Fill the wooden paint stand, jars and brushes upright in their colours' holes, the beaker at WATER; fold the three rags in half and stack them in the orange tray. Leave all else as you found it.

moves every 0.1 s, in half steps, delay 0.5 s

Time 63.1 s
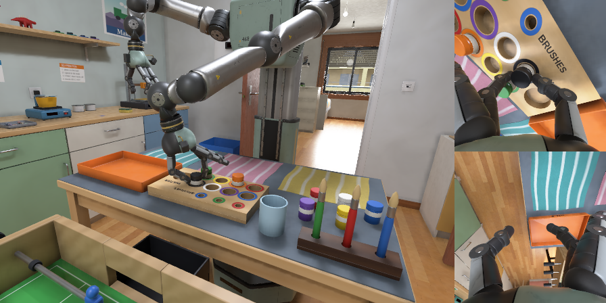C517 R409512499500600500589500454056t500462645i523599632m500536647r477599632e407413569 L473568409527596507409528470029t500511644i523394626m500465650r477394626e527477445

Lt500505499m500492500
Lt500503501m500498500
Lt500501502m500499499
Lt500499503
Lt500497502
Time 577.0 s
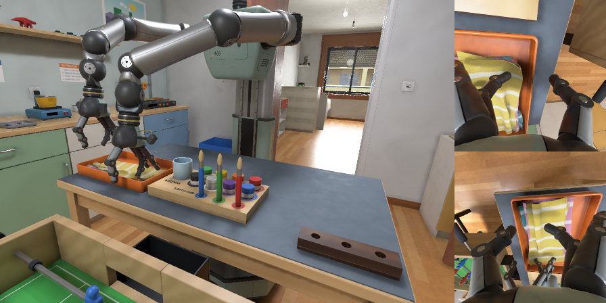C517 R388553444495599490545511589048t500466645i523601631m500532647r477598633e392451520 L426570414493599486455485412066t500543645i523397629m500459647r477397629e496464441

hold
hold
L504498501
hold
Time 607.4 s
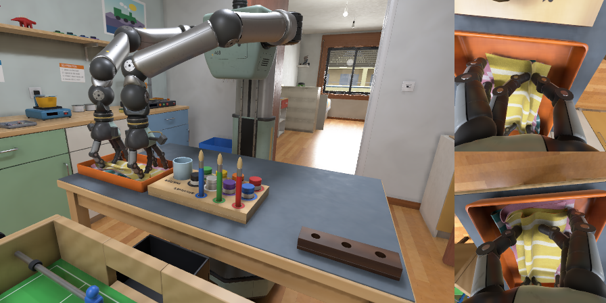C517 R395573449499600498545502589027t500477644i523568650m500521646r477568650e396463516 L433572427502600504455504411000t500510646i523422645m500493648r477423645e496465441

Rt500491501i500506498r500506498
Rt500491500i500506498r500506498
Rt500492500i500506498r500505498
Ri500504498r500504498
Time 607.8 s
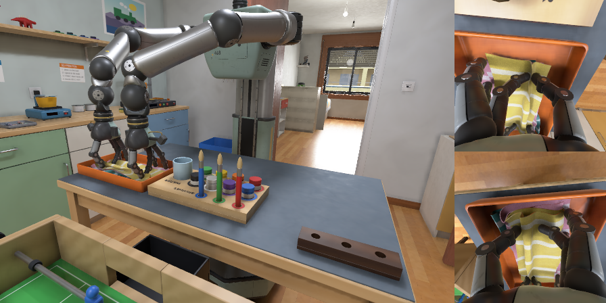C517 R395572449500600498545502589030t500473645i523566650m500521646r477566650e396463516 L433572427502600504455504411000t500510646i523422645m500493648r477423645e496465441

Ri500503498r500504498
Ri500503498r500504498
Ri500504498r500504498
hold
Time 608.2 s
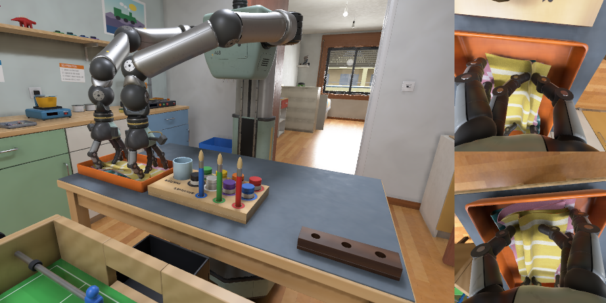C517 R395573449499600498545502589039t500464645i523572648m500521646r477572648e396463516 L433572427502600504455504411000t500510646i523422645m500493648r477423645e496465441

hold
hold
hold
L502502502498500500500t500488495i500498499m500518491r500497499
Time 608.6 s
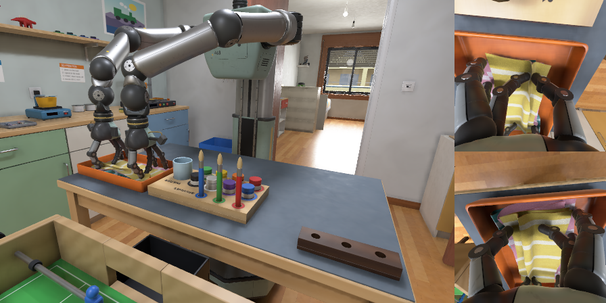C517 R395573449499600498545502589042t500461645i523576646m500521646r477577646e396463516 L433572427502600504455504411000t500510646i523422645m500493648r477423645e496465441

L502502500496500503500t500500497i500488494m500504495r500488494
L502502498496500503500t500513499i500483490m500487498r500483490
L501502496t500517499i500480487m500482499r500484490
L499502496500500500500t500517500i500487491m500480500r500487491
L499500496502500500500i500491493m500483500r500490492
L499500496504500497500t500507500m500487500
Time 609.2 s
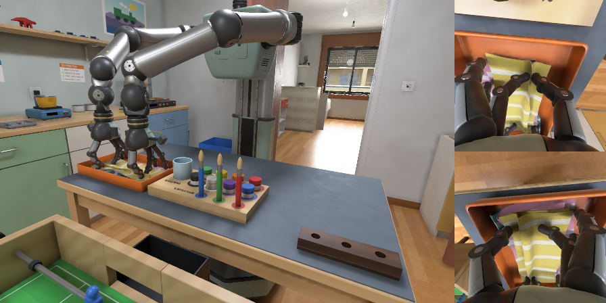C517 R395573449499600498545502589043t500461645i523579645m500521646r477579645e396463516 L433573427502600503455503411000t500510646i523421645m500493648r477421645e496465441

L501500494504500497500t500502500m500491501
L499500494504500499500
L501500494504500499500t500499500
L501500496504500497500m500500501
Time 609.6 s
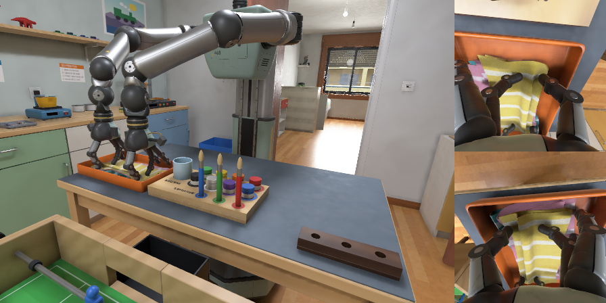C517 R395573449499600498545502589043t500461645i523579645m500521646r477579645e396463516 L432573426501600502455502411030t500525645i523400632m500477646r477402633e496465441

L501500496504500497500m500502501
L501500496504500497500m500504501
L501500496504500499500m500505500
Lm500506500
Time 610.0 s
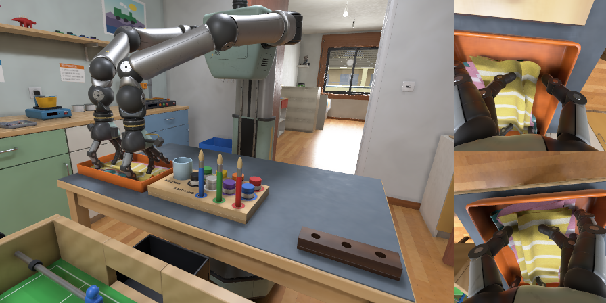C517 R395573449499600498545502589043t500461645i523579645m500521646r477579645e396463516 L432573425502600505455506411044t500529645i523397629m500467646r477398630e494467444

L504502497t500503501m500506500
L504502499t500504501
Lt500505501m500504499
Lt500506501
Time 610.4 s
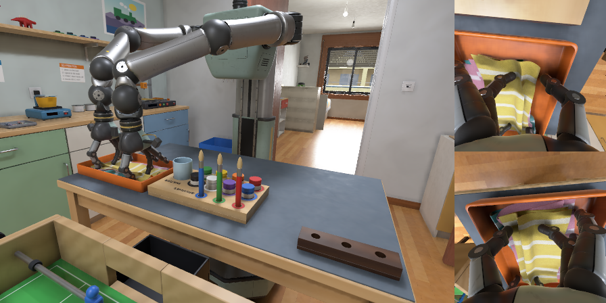C517 R395573449499600498545502589043t500460645i523579645m500521646r477579645e396463516 L431573424505600508455510411040t500526644i523397629m500468647r477398630e489469450

hold
Lt500507501
Lm500502500
R502498500 L507500503t500509501m500499500
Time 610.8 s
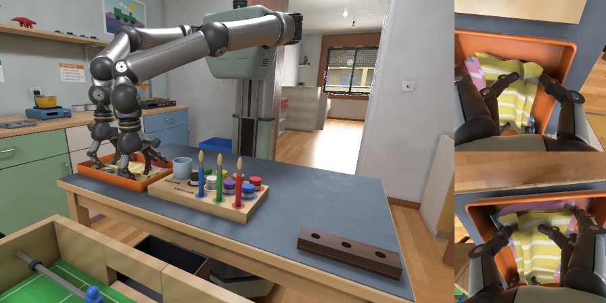C517 R395573449499600498545502589043t500460645i523579645m500521646r477579645e396463516 L431573423504600509455510411034t500524644i523397629m500473647r477398630e488471452

R502494500 L509496502498500500500t500509501
R502490502 L511492504496500501500t500508501m500498500
R502484502 L511484506495500503500t500506501m500497500e524492466
R500476500498500502500 L508474507493500504500e528486466
R498470498 L506466507491500504500t500498500e526478468
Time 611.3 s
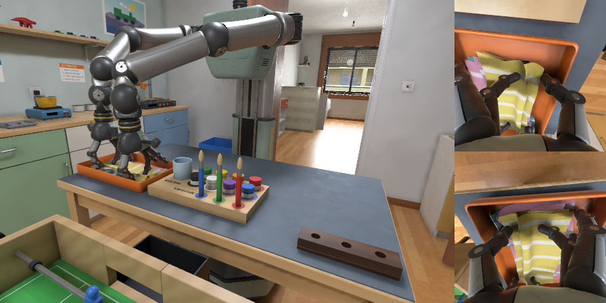C517 R395573449499600498545502589043t500460645i523579645m500521646r477579645e396463516 L431574423504600509455510411033t500526644i523397629m500475646r477398630e488471452

R493464497496500501500 L502460508489500506500t500496499
R488456492494500501500 L499456504489500506500t500495499
R485454489495500503500 L498452500489500506500
R485454485495500503500 L496450499489500506500
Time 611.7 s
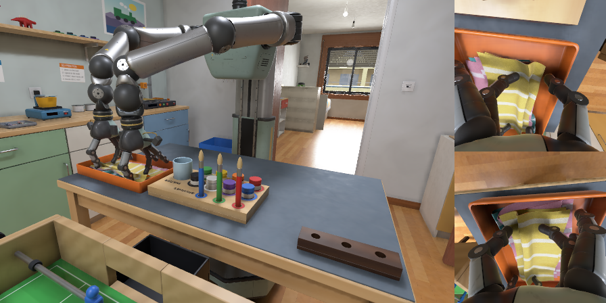C517 R395571449499600498545502589044t500460645i523579645m500522646r477579645e396462516 L431572424503600505455506411043t500534646i523397629m500473646r477398630e492468446

R485458485495500503500 L497456496493500504500
R487464488495500503500 L495462497495500503500
R492474493 L498472498
R498482498 L502482500498500500500
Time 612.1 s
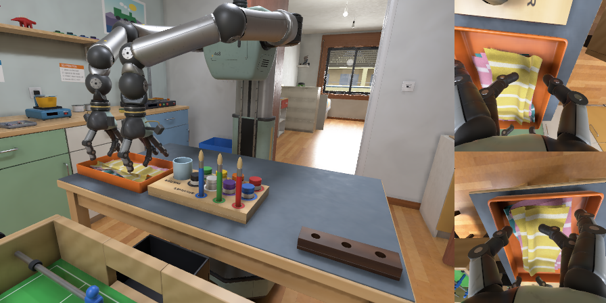C517 R393563447498600495545506589044t500460645i523579645m500522646r477579645e393458518 L431563424498600497455496411041t500531645i523397629m500472646r477398630e499462438

R500488500 L502490502
L502494500
R502498502 L502496502
hold
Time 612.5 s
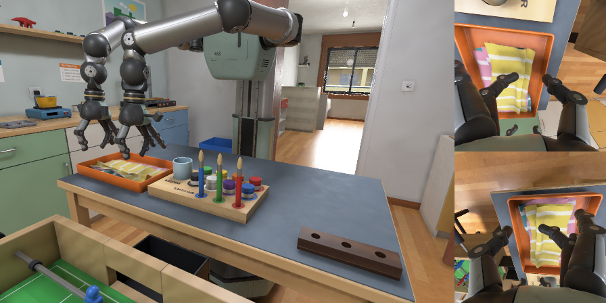C517 R389554444495599491545510589044t500460645i523579645m500522646r477579645e392453520 L429554423495599491455490411040t500530645i523397629m500472646r477398630e502456435

Rt500503500i500507496m500504501r500507496 Lt500501500m500499500
R503494504t500504500i500518489m500513501r500518489 L502494502t500504500m500496500
R503488505t500501500i500518489m500515500 L505488503t500508500m500492500
R504476509t500496500i500514490m500515500r500514491 L508478509t500510500m500490500
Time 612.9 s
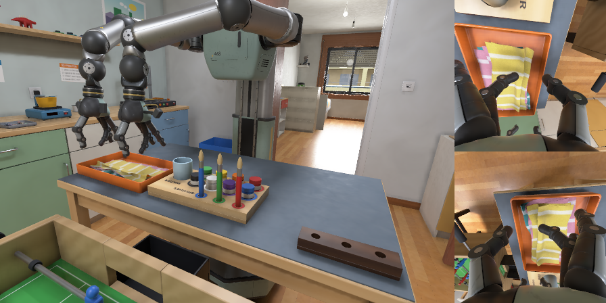C517 R389553444495599491544510589044t500460645i523579645m500522646r477579645e392452520 L429553423495599491455489411040t500530645i523397629m500472646r477398630e502454435

R505466515t500491500i500509493m500513500r500509493 L511468514t500512500m500488500
R505456525t500489500i500506495m500512500r500506495e486470521 L515456521t500512500m500488500e509466494
R509450535t500488500m500512500e481466528 L520450528t500513500m500488500e511452496
R513446544t500488499m500512499r500504497e479468537 L524446538t500513500m500488500e515446495
R517444552t500487499m500512499e476470544 L528446547t500513500m500489500e518446496
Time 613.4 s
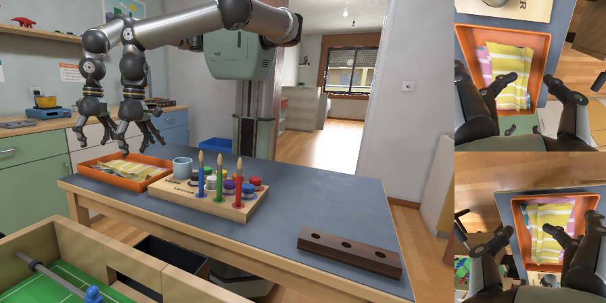C517 R389552444495599491544510589052t500462645i523593637m500532647r477593637e392451520 L429552423495599491455489411046t500533645i523397629m500469646r477398630e502454435

R518446556t500487500m500512500r500502498e477470548 L531446551t500512500m500489500e518446498
R521450559500500500500t500487500m500512500e478472550 L532450555t500512500m500489500e517444503
R523456563t500489500m500511500e480476551 L534456556t500512500m500488500e515454503
R523462563t500491501m500511500e487468546 L532462557t500512500m500488500e515466501
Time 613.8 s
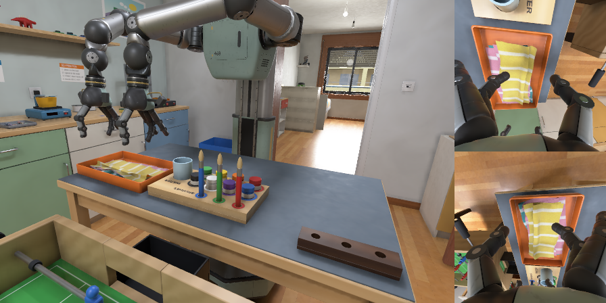C517 R389543449495599490544511589077t500452645i523602630m500547647r477600632e388445526 L432543427495599490455489411074t500546645i523397629m500455646r477398630e505446433

R522470559t500492501m500508500e493466542 L532470555t500512500m500489500e511464504
R522476555t500495500e492476539 L531476551e508466509
R520482547t500496499e492490532 L527484543e505478505
R516488538e493494526 L520488537
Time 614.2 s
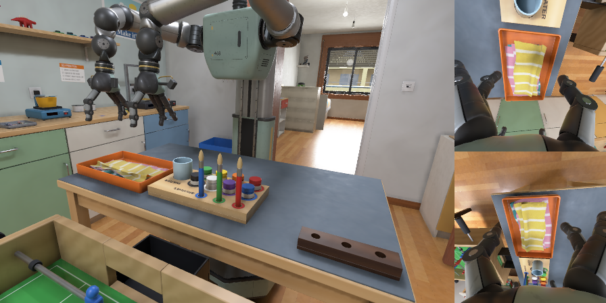C517 R393532461495599490545511589107t500437645i523602629m500562647r477603629e383438537 L438532437495599490455489411102t500560645i523397629m500441647r477398630e510433432

R512494526 L516492525
R510496518 L512496516
R506496511500500498500 L508498509
L505498505
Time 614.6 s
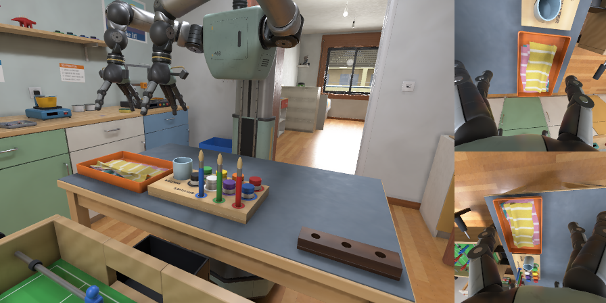C517 R397526473495599490544511589126t500427646i523602629m500574647r477603629e380432548 L445526449495599490455489411126t500574645i523397629m500426647r477398630e513425433

R504498501500500500500
R504498501
hold
hold
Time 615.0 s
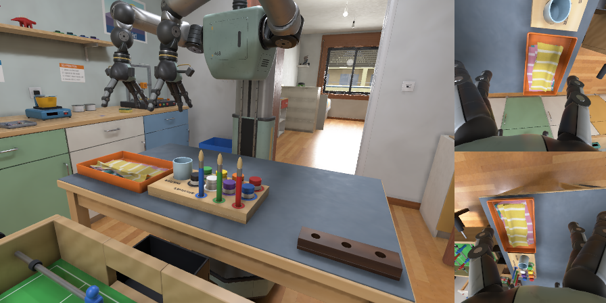C517 R399524480495599490545511589126t500425645i523602629m500574647r477603629e379431553 L448524455496599490455489411126t500576645i523397629m500426647r477398630e514423434

hold
hold
hold
hold
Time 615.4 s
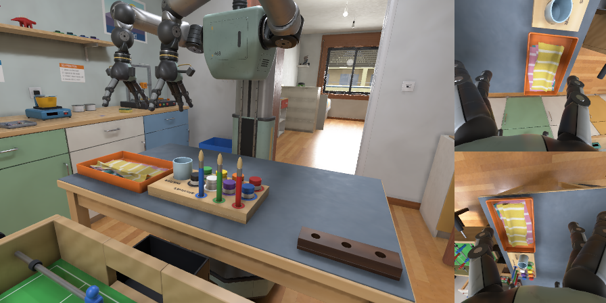C517 R400524480495599490545511589126t500425645i523602629m500574647r477603629e378431554 L448524455496599490455489411126t500576645i523397629m500426647r477398630e514423434

hold
hold
hold
hold
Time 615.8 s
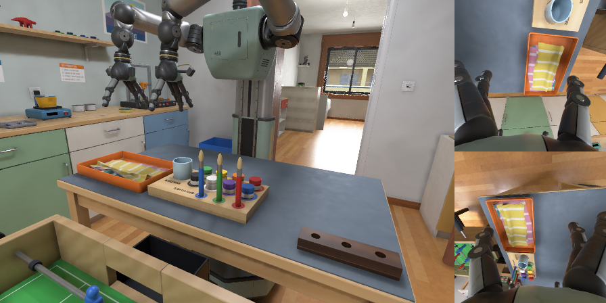C517 R400524480495599490545511589126t500425645i523602629m500574647r477603629e378431554 L448524455496599490455490411126t500576645i523397629m500426647r477398630e514423434

hold
hold
hold
hold
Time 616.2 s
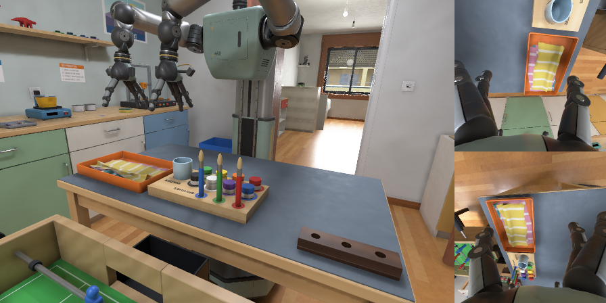C517 R400524480495599490545511589126t500425645i523602629m500574647r477603629e378431554 L448524455496599490455490411126t500576645i523397629m500426647r477398630e514423434

done
